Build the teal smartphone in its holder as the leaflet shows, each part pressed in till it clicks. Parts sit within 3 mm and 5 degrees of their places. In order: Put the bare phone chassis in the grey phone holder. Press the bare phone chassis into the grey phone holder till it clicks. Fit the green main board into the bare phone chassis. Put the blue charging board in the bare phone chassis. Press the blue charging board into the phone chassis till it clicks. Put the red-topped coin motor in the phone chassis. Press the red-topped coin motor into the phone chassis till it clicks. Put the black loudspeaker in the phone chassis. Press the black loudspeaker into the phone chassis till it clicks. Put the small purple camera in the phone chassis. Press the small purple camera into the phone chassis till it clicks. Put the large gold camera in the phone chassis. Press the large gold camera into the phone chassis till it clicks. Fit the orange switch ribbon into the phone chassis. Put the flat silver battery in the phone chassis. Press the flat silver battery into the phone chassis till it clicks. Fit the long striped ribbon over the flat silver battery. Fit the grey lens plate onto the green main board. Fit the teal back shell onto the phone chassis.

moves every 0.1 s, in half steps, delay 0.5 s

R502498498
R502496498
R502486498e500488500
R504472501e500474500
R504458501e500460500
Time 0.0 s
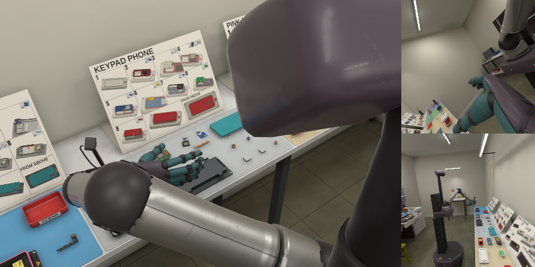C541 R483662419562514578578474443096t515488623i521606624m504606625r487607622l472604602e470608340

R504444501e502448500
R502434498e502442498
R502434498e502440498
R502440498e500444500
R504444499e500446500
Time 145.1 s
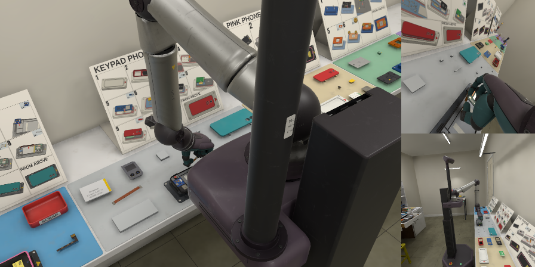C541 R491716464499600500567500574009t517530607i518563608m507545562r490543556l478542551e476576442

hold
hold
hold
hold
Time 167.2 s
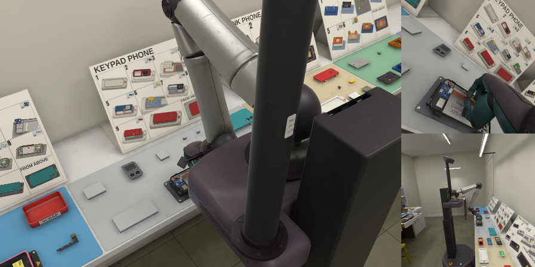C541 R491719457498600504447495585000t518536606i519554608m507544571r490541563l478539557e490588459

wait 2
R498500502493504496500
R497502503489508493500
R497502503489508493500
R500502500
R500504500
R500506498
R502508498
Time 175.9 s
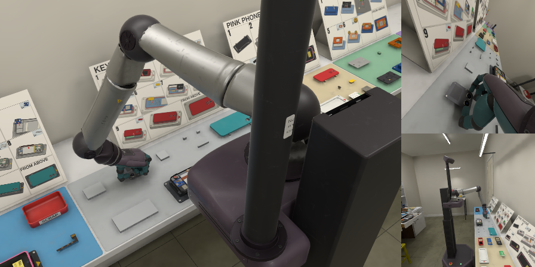C541 R444726460502600501583497556022t517521606i517573608m506543574r490541566l479539559e468600441

Rt500499500i500499500
Rt500502499i500497498m500500498r500500498l500500499
Rt501505499i501495498m500500497r500500497l501500497
Rt500505499m500500497
Rt500506499i501492498m500500497r500500497l501501497
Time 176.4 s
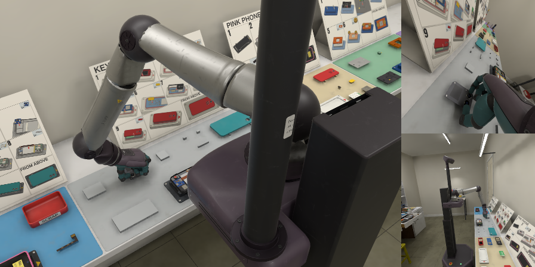C541 R444726460502600501583497556017t517524606i517569608m506543574r490541566l479539559e468600441

R502496500t500506498i501492497m500500497r500500497l501500497
R502490498m500500497
R508480500m500500497r500500497l500500498
R521468499t500504499i501494498m500500497l500500498
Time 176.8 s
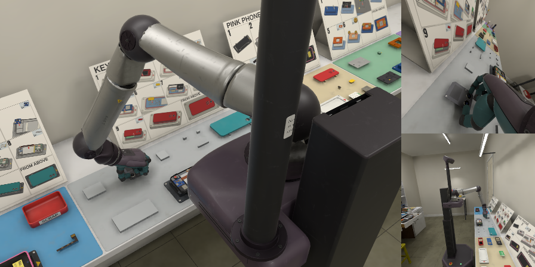C541 R444726460502600501583497556017t517524606i517568608m506543573r490541564l479539558e468600441

R541462501t500502499i501496499m500500497r500501497l500501498
R564462500500498500500m500501498r500501499l500501499
R586464501l500501500
R607468500498498500500m500501501l500501501e533436516
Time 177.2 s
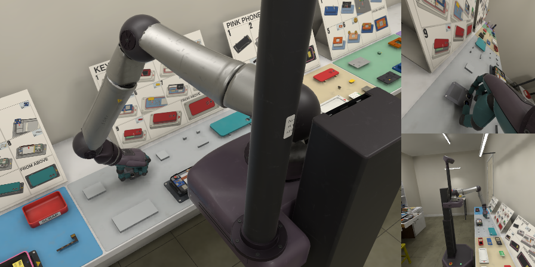C541 R444726460502600501583497556017t517524607i517568608m506543569r490541561l480539555e468599441

R627470500t500503498i500495498m500500501e539434517
R642472499e540438515
R652476500498500500500t500504498i501494497m500500498r500501499l500500499e543442518
R658482499t500505498i501493497r500501498l500501498e541452518
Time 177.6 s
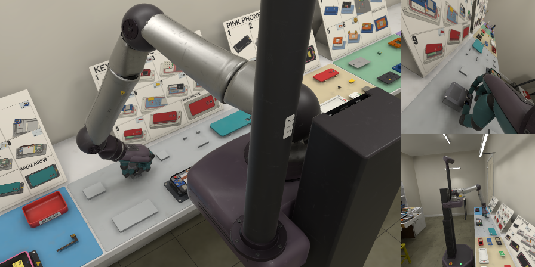C541 R449720460502600501583497556017t517524607i517568608m506544566r490541558l479540552e470593443

R656488499m500501497e537464517
R650494499498500500500t500506498i501492497r499501498e531476515
R631500499e523490516
R611510499498500500500e513504515
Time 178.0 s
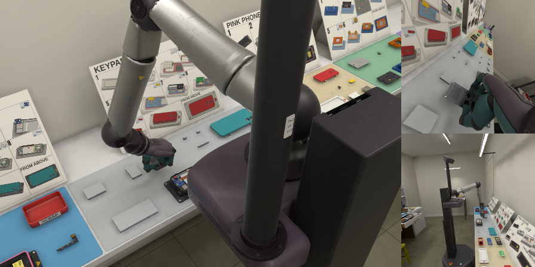C541 R468716460502600501582498557017t517524607i517568608m506544566r490541559l479541553e476582445

R582516498t500505497i501493497
R552522497t500504498i501494498
R527520498t500502498i501496498m500500501
Rm500499502r500499502l501499501
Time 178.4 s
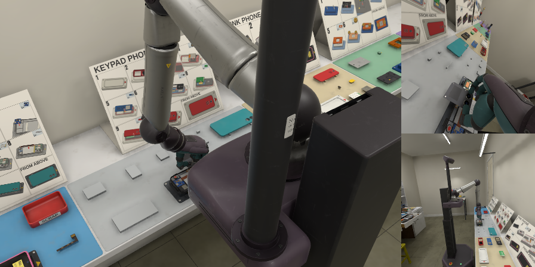C541 R492714460502600500582498557017t517524607i517568608m506545563r490542557l478542551e482576448

Rm500499503l501499502
Rr500499502
hold
hold
